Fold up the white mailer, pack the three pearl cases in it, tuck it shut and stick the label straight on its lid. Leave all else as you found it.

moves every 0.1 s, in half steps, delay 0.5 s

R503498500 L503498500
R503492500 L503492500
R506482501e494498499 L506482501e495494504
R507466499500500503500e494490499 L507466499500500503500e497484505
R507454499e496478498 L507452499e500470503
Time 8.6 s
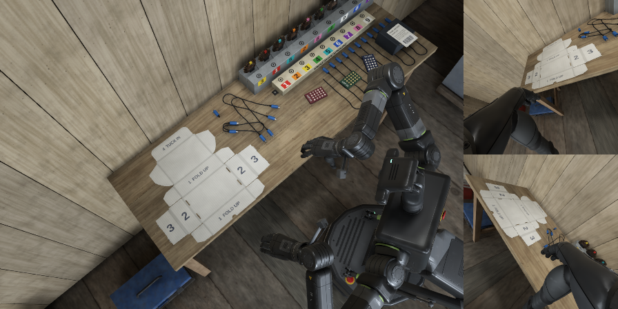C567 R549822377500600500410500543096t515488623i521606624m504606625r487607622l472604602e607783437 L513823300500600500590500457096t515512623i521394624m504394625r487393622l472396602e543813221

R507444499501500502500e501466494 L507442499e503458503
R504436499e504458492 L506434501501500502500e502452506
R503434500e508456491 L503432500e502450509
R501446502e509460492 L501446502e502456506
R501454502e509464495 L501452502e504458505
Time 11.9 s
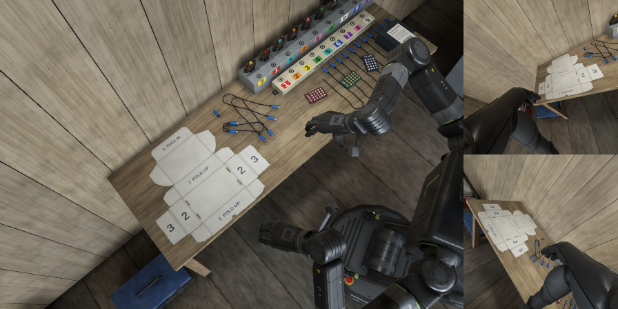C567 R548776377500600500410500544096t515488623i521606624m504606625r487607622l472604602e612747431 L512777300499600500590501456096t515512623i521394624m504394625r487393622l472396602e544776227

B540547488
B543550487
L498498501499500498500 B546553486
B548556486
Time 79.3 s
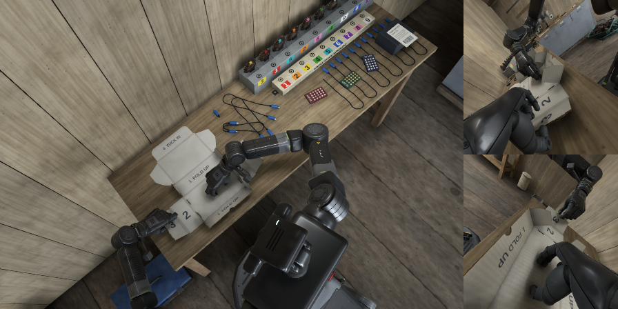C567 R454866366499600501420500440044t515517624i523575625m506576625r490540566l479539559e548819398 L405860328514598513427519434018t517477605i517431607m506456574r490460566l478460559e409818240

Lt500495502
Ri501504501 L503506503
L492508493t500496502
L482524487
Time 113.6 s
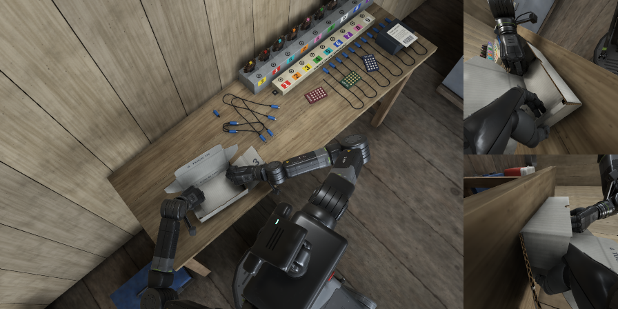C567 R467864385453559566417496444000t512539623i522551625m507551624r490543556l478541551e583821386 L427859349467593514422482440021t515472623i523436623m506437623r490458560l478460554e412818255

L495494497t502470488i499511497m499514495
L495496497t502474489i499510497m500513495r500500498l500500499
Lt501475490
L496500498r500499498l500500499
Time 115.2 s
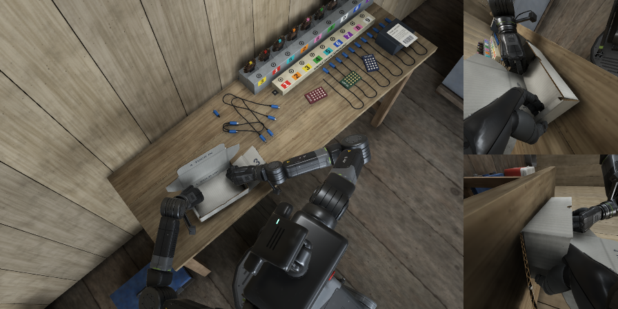C567 R467864385453559566417496444000t512539623i522551625m506550624r490543556l478541551e583821386 L425857348464593511424478439004t514462622i523443622m505443622r490457556l478459552e411816256

L504502502504500499500t502474488i498509497m499512495
L502510499513502500500t501480492i499505499m498509497
L499516498520504499500t500483494i500502500m496507498
L497518500523506500500t500485495i500501500m498506498
L497518500528508500500t500488496i500501500
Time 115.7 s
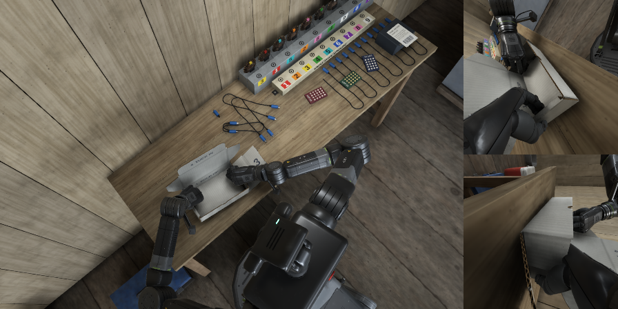C567 R467864385453559566417496444000t512539623i522551625m506550624r490543556l478541551e583821386 L425856348464593511424477439004t514462622i523443623m506442623r490457556l478458551e411816256

L499522498535508502500t500489496i500499500m500505497e508528440
L499524496539510504500t500490497m500504498
R503522503 L499530496539512504500t501491497
L500530497534512501500t502492498
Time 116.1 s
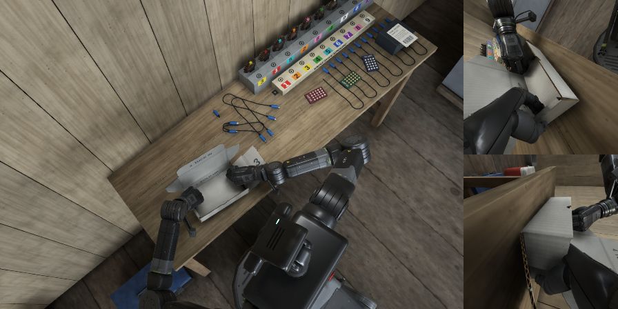C567 R467864385453559566417496445000t512539623i522551625m506551624r490543556l478541551e583822386 L425858348464592517423481439005t514463623i523443624m506443624r490457556l478458551e411818253

L500528497526512497500m500503499
L500524500517510496500t503493498i499502499
L499526498509506495500t503492498i500502500m500502500
L500528497504506492500i500501500
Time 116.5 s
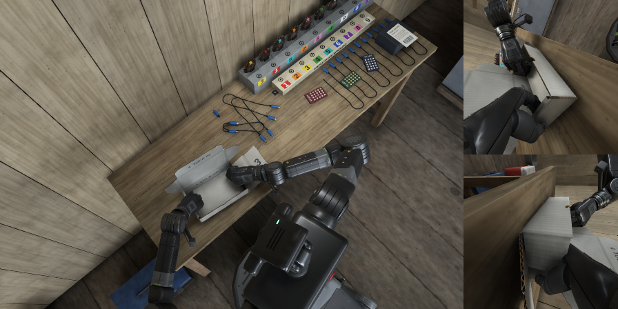C567 R467864385454559566417496445000t512539623i522551625m506551624r490543556l478541551e583822386 L425860348464585537420492440006t512463623i523442624m506443623r490457556l478458551e412822242

L499528496504510489500t504491498m500501500
L500528497499506493500
L502528499494494505500
L502526499489488512500
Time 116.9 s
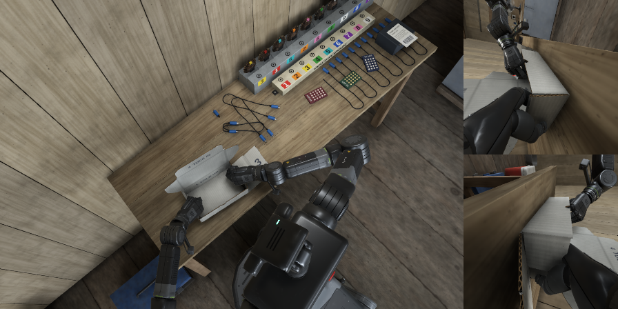C567 R467864385454559566417496445000t512539623i522551625m506551624r490543556l478541551e583822386 L425863348467577555416503446006t512464623i523442624m506443623r490456556l478458551e414826234

L502526499491490508500e499500506
hold
hold
hold
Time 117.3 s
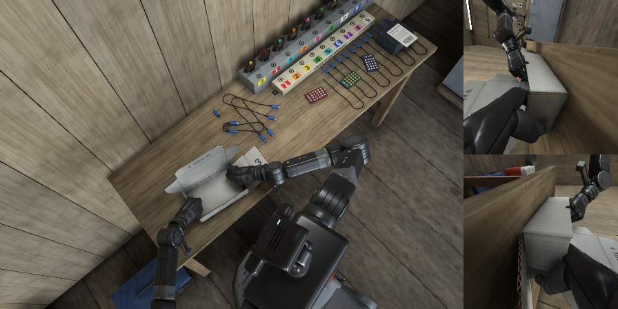C567 R467864385454559566417496445000t512539623i522551625m506551624r490543556l478541551e583822386 L425863349472576559414508449007t512466624i523443624m506444624r490456557l478458551e414827233

L502512499t502494498
L502502499t501498500m500501500
L502492499495500497500t500501500i500499500m500499500
L500482500493500495500t500501500m500499500
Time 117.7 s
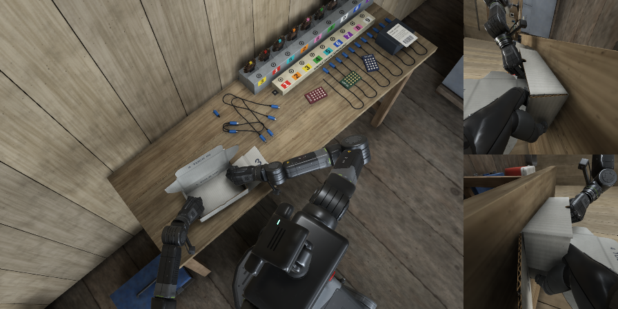C567 R467864385454559566417496445000t512539623i522551625m506551624r490543556l478541551e583822386 L425863349464576554417501444006t513464624i523443624m506443624r490456555l478458550e414826235

L500464503491500492500t500502500i500498500m500498500
L498452504487500490500t500502500i500497500m500497500
L498444504486500488500t501506500i500493501m500493500r500500501l500501501
L497442503483500488500t501512500i500487501m500488500r500502504l501503503
L497438503482500487500t502514500i500485501m500486501r500501503l501503505
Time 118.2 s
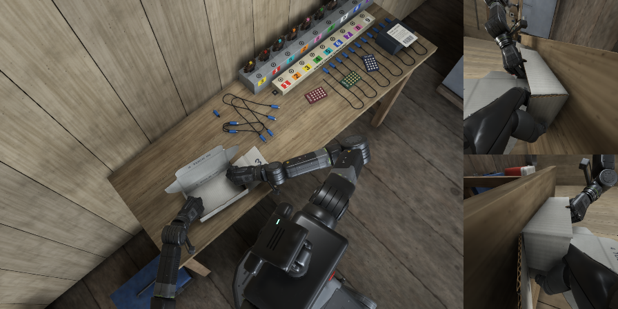C567 R467864385454559566417496445000t512539623i522551625m506551624r490543556l478541551e583822386 L425863348465577553417501444008t512465624i523443624m506443624r490457556l478458550e413825235

L498438504482502487500m500489501r500502506l501502506
L498456504487502490500r500500504
Lr499500503l500500503
Lr500500502
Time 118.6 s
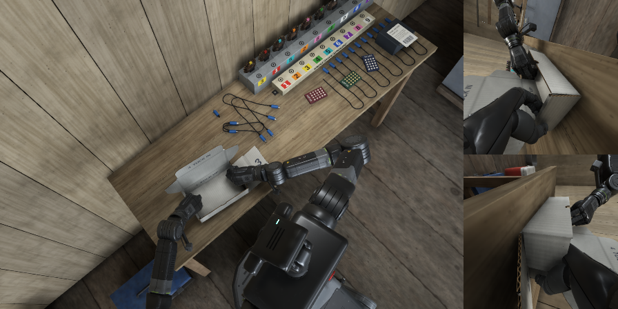C567 R467864385453559566417496445000t512539623i522551625m506551624r490543556l478541551e583822386 L425855348469583547417501444015t513468624i523439624m506439624r490457556l478458551e411821239

Lr500500502l500500502
hold
Lr500501501
Lr500501501
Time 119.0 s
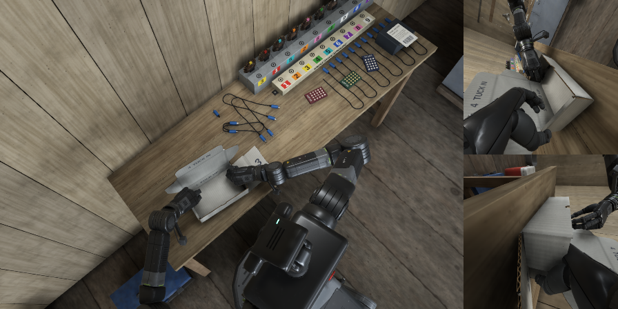C567 R467864385453559566417496445000t512539623i522551625m506551624r490543556l478541551e583822386 L425845348476590538417501444042t514482624i523424625m506424625r490459562l479461557e408814244

R500522503 L496500498500498500500 B500500499
R497522503 L493500498 B499501497
R493522503500500497500 L492500496500496500500 B499501494
R487522503500498497500 L489500493r500500501 B498501492
R484522503500496497500 L485500491500496500500 B498502489
R481522502500496500500 L482500491500494500500 B497503487
R478522502500496497500 L481500489500494500500 B497503485
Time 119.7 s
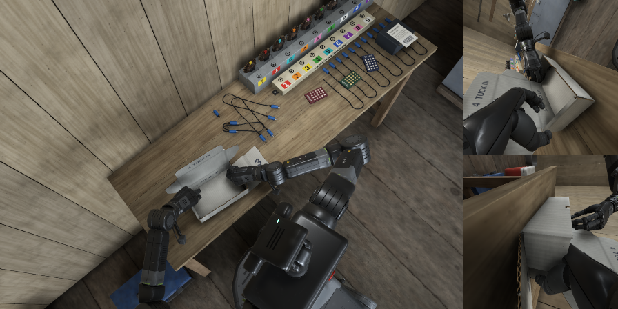C567 R467864385453559566417496445000t512539623i522550625m506551624r490543556l478541551e583822386 L425844348476590537417501444044t515482624i523424625m506424625r490459565l478461560e407814245

R473522501500494497500 L479500486500492500500 B496503484
R470522501500492497500 L479500486500492500500 B496503482
R467522501500492500500 L476500483500492500500 B495504480
R466522499500492497500 L473500483500492500500 B495504478
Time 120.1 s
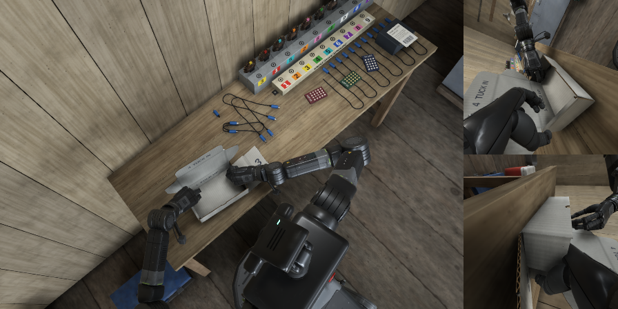C567 R467864385454559566417496445000t512539623i522551625m506551624r490543556l478541551e584822384 L425844349476590537417501444044t515482624i523424625m506424625r490459566l478461560e407814245

R464522500500492497500 L472498481500490500500 B495505477
R463522499500492497500 L469498481500488500500 B495505476
R462522500500490500500 L471500480500488500500 B495505476
R460522499500490497500 L471500480500490500500 B495504476
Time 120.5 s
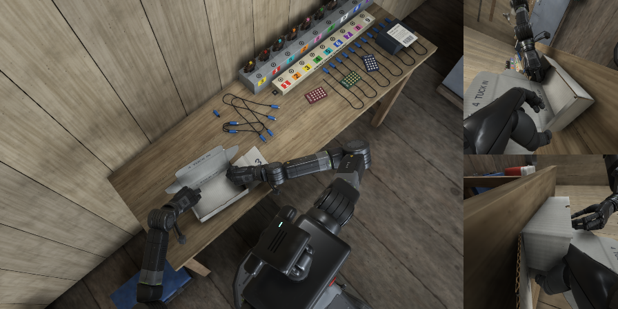C567 R467864385454559566417496445000t512539623i522550625m507551624r490543556l478541551e584823381 L425844349476590537417501444044t515482624i523424625m506424625r490459566l478461560e405813245

R460522499500490497500 L471500480498490501500 B495504475
R460522499500490497500 L469500481497490500500 B494505474
R460522499500490497500 L469500481499488498500 B494505474
R462522500500490497500 L471500480500490500500 B495505475
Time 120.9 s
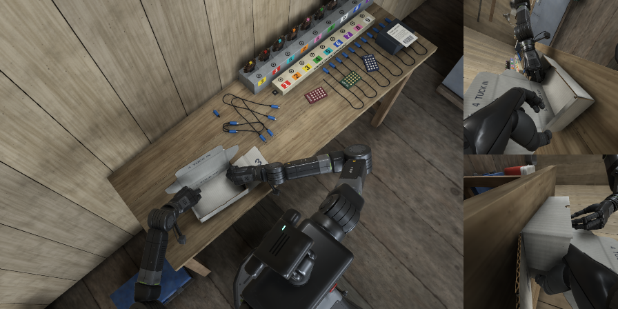C567 R467864385454559566416496446000t512539623i522550625m507551624r490543556l478541551e585825377 L425844349476590537417501444044t515482624i523424625m506424625r490459566l478461560e403813245

R463522499500490497500 L472500481500490500500 B495505476
R466522499500490500500 L473498483500490500500 B495505477
R467522501500490497500 L473500483500490500500 B495504478
R469522499500492497500 L476498483500490500500 B496504480
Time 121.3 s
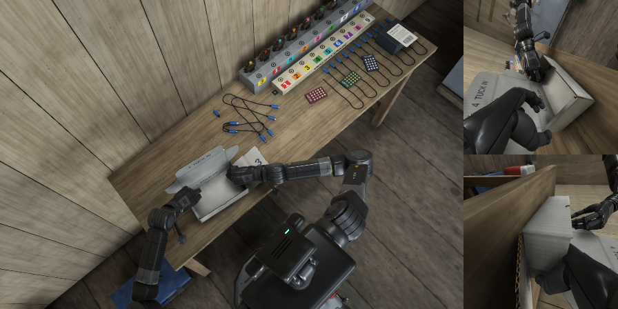C567 R467864385454559566416496446000t512539623i522550625m507551624r490543556l478541551e586825373 L425844349476590537417501444044t515482624i523424625m506424625r490459566l478461560e401812246

R473524501500492497500 L479500486500492500500 B496503481
R474524500 L480498488500492500500 B496503482
R478522502500494497500 L481500489500494500500 B496503484
R483522501500494497500 L485500491500494500500 B497503487
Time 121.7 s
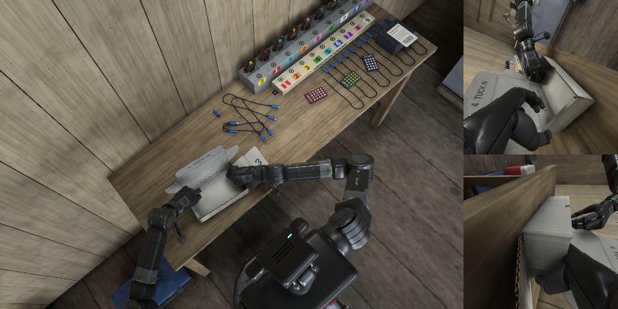C567 R467864385454559566416496446000t512539623i522550625m507551624r490543556l478541551e586825368 L425845349477590536417501444044t515482624i523424625m506424625r490459566l478461560e398812246

R487522503 L488500492e494490487 B498502489
R491522502500496497500 L489500493498496501500 B498502491
R495522504 L492498496 B498501493
R498522504 L496498498500498500500 B499501496
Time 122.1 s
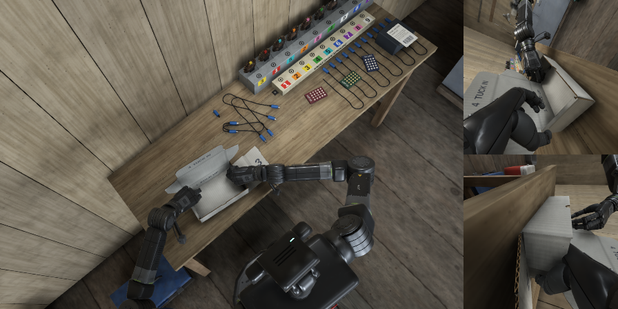C567 R467864385454559566416496446000t512539623i522550625m507551624r490543556l478541551e586824365 L425844349477590537417501444044t515482624i523424625m506424625r490459566l478461560e396811247

hold
hold
hold
R501496502500500500500t507531485i497484492m498486492 L502522499505500503500t500498500i500501500m500502500
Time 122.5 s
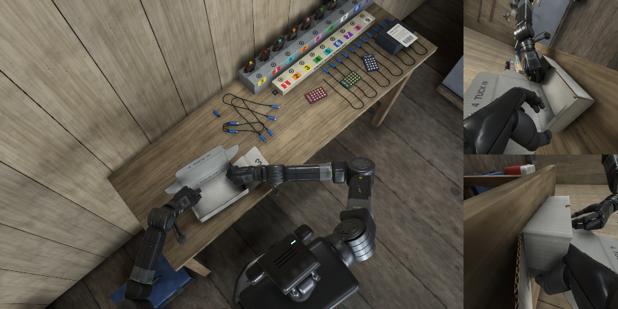C567 R467864385454559566416496446000t512539623i522550625m507551624r490543556l478541551e585823363 L425845349477590537417501445044t515482624i523424625m506424625r490459566l478461560e394810247

R501494502t502513496i499494498m499494498 L502544499508500507500t500496500i500504500m500505500
R498492501t500499500i500501500m499500500 L503558497509500508500
R500490503i500501500m500501500 L503550497512500508500t500496500i501504500m500505500
R502484499t500499499i500502499m500502499 L503548495512500508500i501504500m500505500
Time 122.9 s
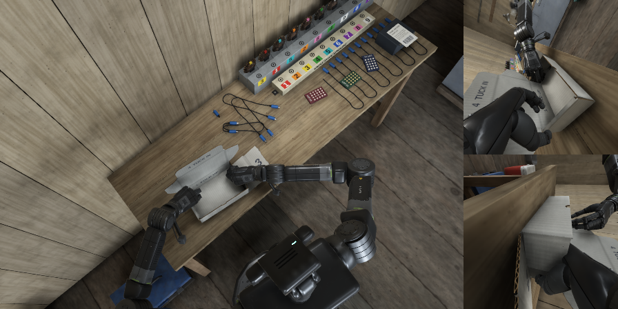C567 R467864385454559567416496446000t512539623i522550625m507551624r490543556l478541551e585823363 L425844349477590537417501444044t515482624i523424625m506424625r490459566l478461560e394810247

R506476495499502498500t500499499i500502499m500502499 L503544495512500508500t500497500i500504500m500505500
R519448485487504487500t500496500i500506500m500505500r500500501l500500501 L502530496509500505500t500497500i500504500m500505500
R531420478474508477500t502490501i500512501m500511501r500500503 Lt500497500i500504500m500505500
R546404481463502476500t502486501i501517501m500516501r500499503l500498505 Lt500497500i500504500m500505500
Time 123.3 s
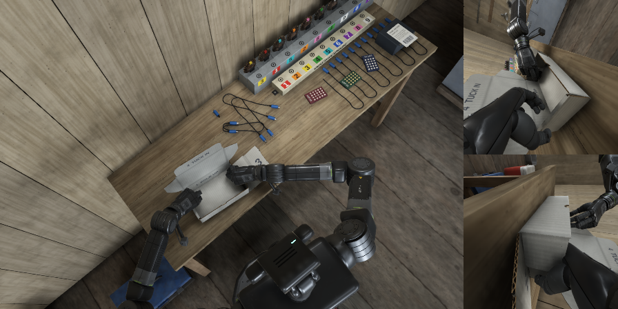C567 R467863385454559566416496446000t512538624i522551626m506552625r490543556l478541551e585823363 L425851349474588540417501444037t515479624i523427625m506428625r490459566l478461560e395812244

R554410487455492482500t502489500i501514500m500514500r500498507l500499503 Lt500497500i500504500m500505500
R558420502454484494500m500508500l501497504e546434509 Lt500497500i500504500m500505500
R556434512456480502500t501498500r500500504l501498503e546468494 Lt500497500i500504500m500505500
R566450524455478511500r500500502l501499503e549492481 Lt500496500i500504500m500505500
